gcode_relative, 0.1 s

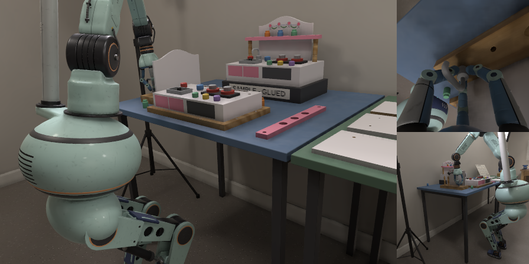R 339 255 819, 0 -13 -99, 49 -87 12, 17, tips 0 -16 146, 14 7 146, -15 9 146. Base. Camera -453 -860 1060, 65 69 -32, 71 -70 -7

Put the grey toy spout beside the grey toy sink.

G91 G1 X1.0 Y7.4 Z23.1 A0.5 B0.0 C4.0 S1.9
M100 (middle) -0.9 -0.3 0.1
